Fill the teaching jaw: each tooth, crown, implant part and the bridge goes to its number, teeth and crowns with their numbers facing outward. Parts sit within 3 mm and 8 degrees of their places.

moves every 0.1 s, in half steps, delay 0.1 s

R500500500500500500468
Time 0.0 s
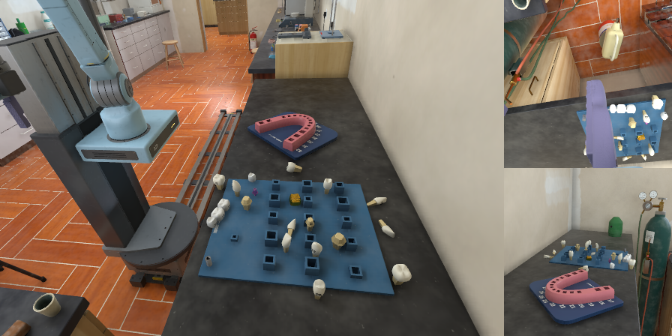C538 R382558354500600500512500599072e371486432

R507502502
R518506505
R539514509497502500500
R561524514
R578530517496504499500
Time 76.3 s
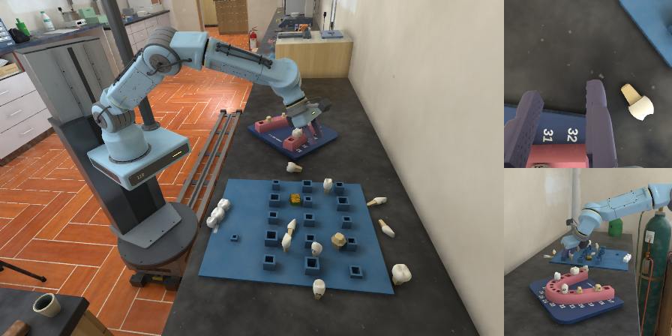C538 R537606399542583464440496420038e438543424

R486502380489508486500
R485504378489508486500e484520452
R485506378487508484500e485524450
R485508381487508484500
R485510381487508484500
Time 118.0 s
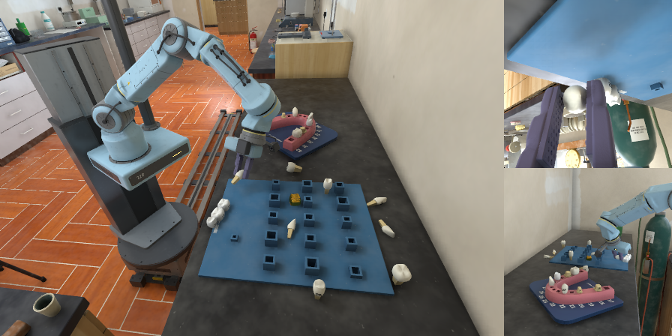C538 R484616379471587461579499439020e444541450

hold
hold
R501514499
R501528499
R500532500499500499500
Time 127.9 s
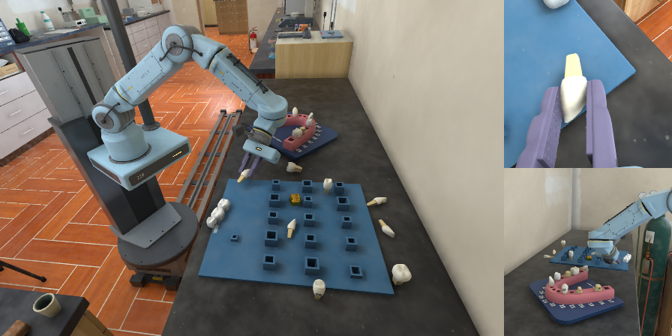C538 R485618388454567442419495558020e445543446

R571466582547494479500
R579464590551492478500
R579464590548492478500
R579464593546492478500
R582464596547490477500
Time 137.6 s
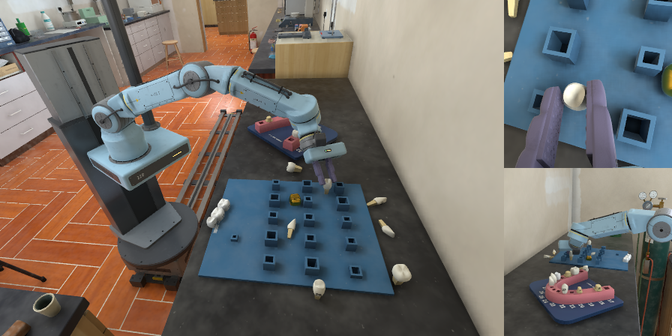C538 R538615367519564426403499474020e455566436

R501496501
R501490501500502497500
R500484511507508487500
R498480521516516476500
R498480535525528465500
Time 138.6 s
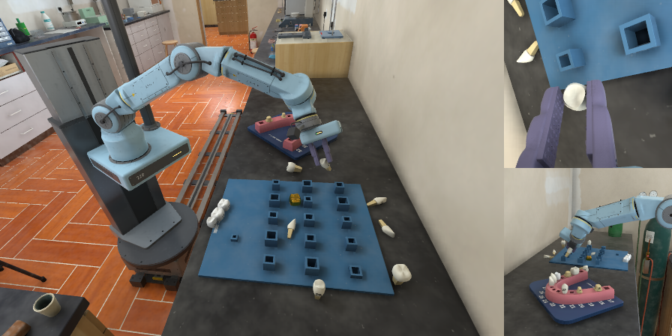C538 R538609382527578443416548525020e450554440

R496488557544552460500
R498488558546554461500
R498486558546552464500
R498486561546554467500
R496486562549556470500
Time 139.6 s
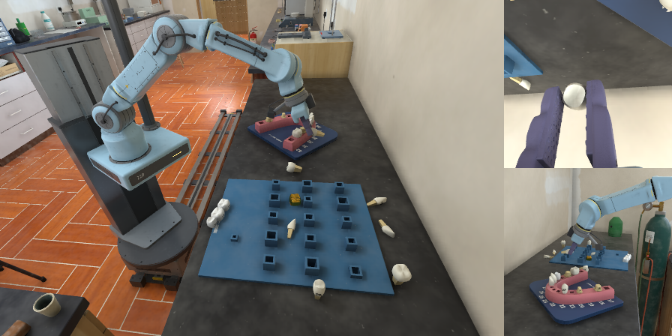C538 R536602416541590484522507597020e440537447

R496490562554556487500
R495490561554556489500
R495490561555556494500
R496494562557556495500
R495494561555554499500
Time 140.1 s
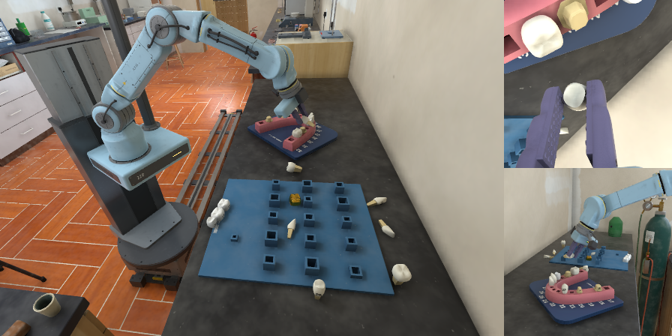C538 R535599433548588506567459563020e436531450

R493494562558554502500
R493494559558554505500
R492494558558552508500
R492496558559550509500
R492496558562550512500
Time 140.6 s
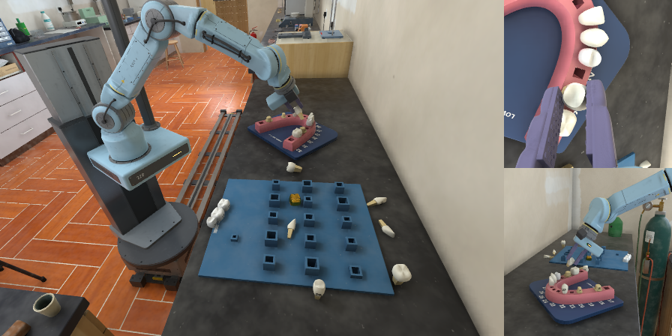C538 R533598449553580527584447494020e433527453

R491496556561548516500
R491496556559544518500
R491496556561544519500
R491496548556540521500
R492498535541528516500
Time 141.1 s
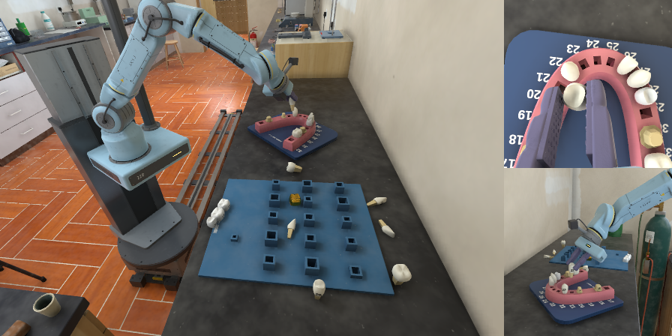C538 R531596465557568546574482435020e431525454

R495500524527516510500
R497500511513508504500
R499500501504502501500
hold
hold
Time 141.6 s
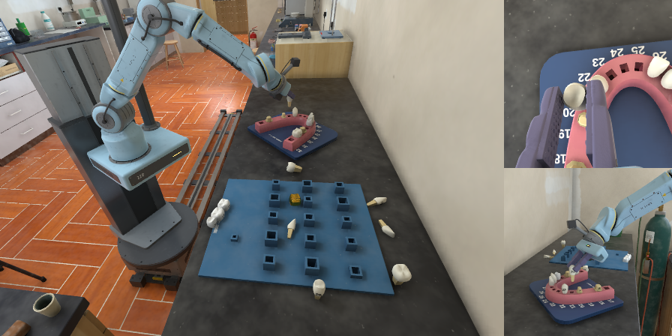C538 R530596469558564551567499425020e430525455

R500510500499502499500
R500522500
R501528499
R500528500
R500528500
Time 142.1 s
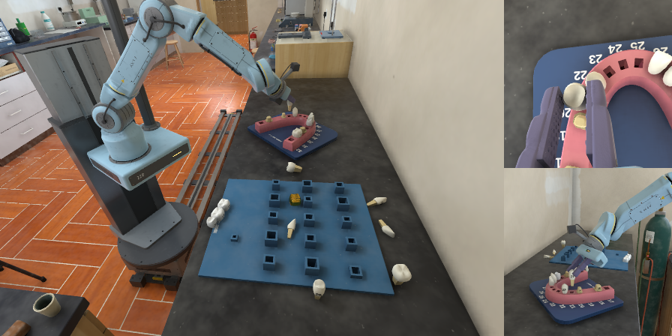C538 R530601469559564550566499425020e431526454

R500526500
R500520500
R499516499
R499518499
R500520500
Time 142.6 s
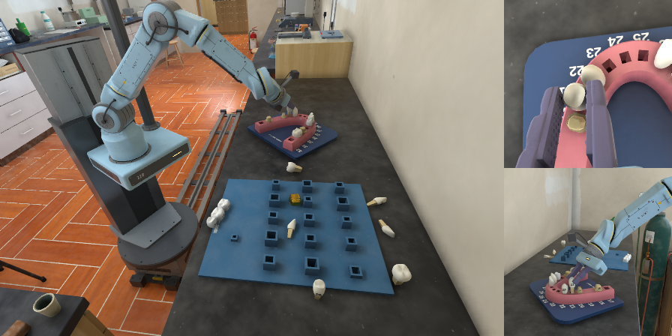C538 R530607469559564550566499425020e434528453

R501520501
R500518500
R500514500
R500510500
hold
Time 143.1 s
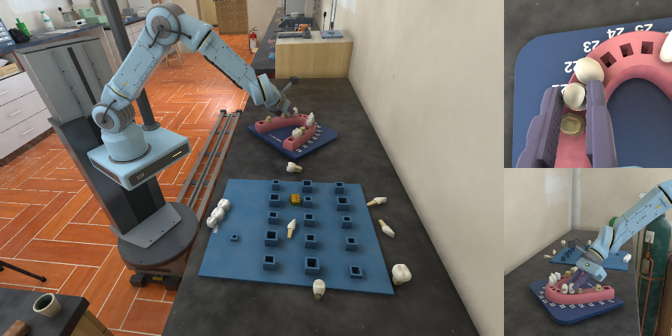C538 R530612469559564550566498425020e436530452

hold
R500502500499500501510
R500502500499500501509
R500502500500500500500
hold
R500498500
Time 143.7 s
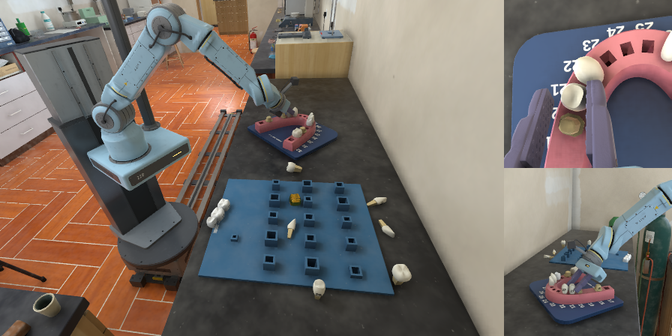C538 R530612469558564550566498425029e436531452

R501494499
R503490497
R503480494
R502468490499502501500
R498468469499508504500
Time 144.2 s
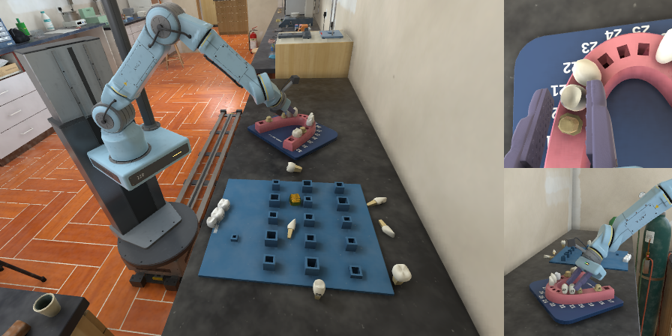C538 R530610468558564550566498425029e435530452

R498478443497516508506
R496490412494524511500
R495498391493530513500
R493502378494534511500
R492504374494534511500
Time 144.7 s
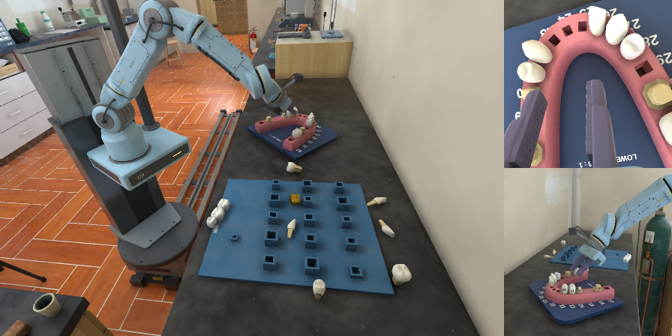C538 R529605450560571537552500415035e432527451

R492504374493536510500
R492504377493536507500
R490504375494536506500
R488502373493536504500
R489502374493536501500
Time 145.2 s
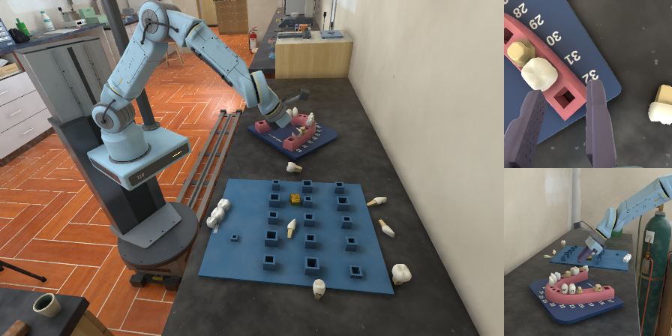C538 R527606415563577512520498402035e434529447

R489502374494536500500
R488502375493536498500
R486502377493536496500
R488502378493536493500
R486502374492536491500
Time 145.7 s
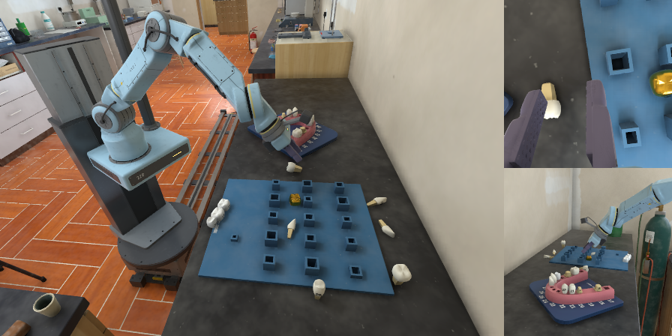C538 R523606380562577486486493401035e438535439

R486502377493534490500
R483504374493534487500
R483508377493534484500
R483508374492534483500
R483508374490534481500
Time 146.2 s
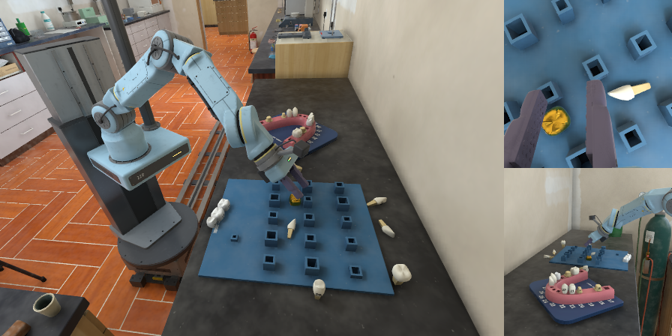C538 R519607346561569461453491412035e442546427

R482508378492532480500
R481510379492530477500
R483510391492526477500
R487506418493520482500
R494504448495514489500
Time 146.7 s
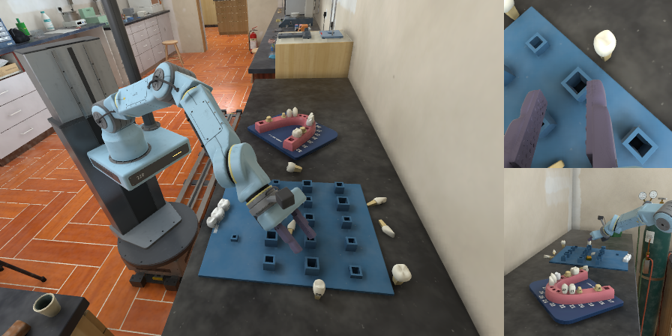C538 R514609312557554439429497430035e442563411

R498500475497506494500
hold
hold
hold
hold
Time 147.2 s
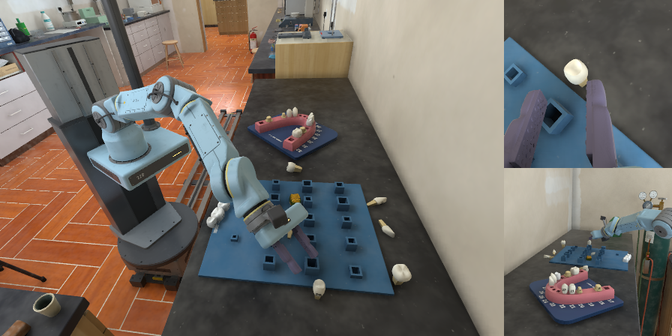C538 R513610305556550434424499435035e442568407

hold
R500512497500496500500
R502522493499492499500
R507520485
R514514483
R519516485
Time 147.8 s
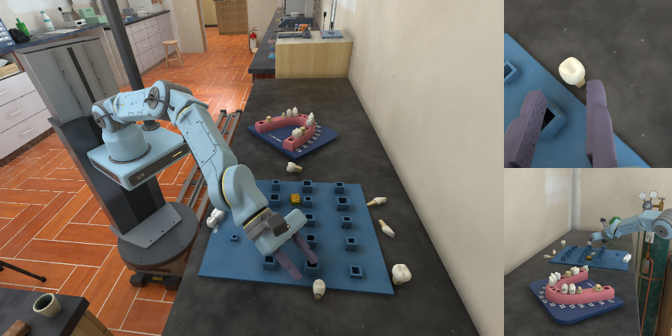C538 R513613303559549436427499432035e440571403

R514514483
R514512483
R514512486
R513510493
R510506499
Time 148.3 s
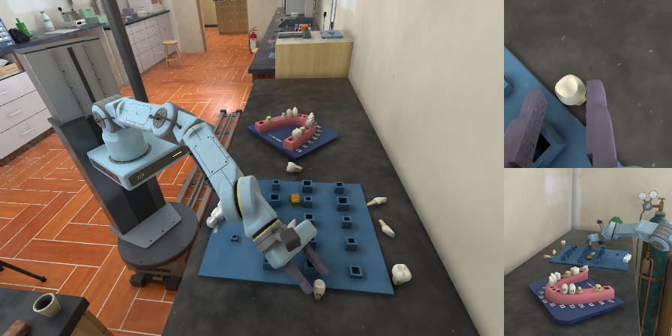C538 R518617299559549436427499432035e441585398

R506500500
hold
hold
R500500500500500500465
hold
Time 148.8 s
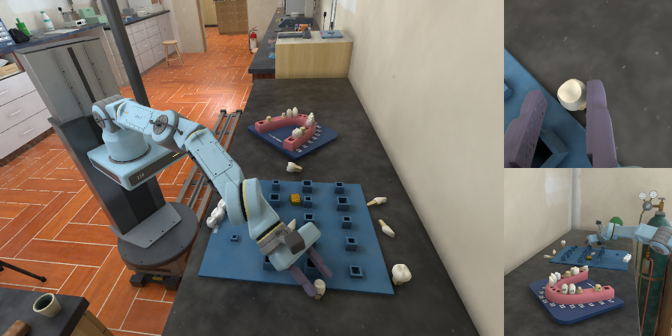C538 R519617299559549436427499432035e440588397

hold
hold
hold
hold
R500494500
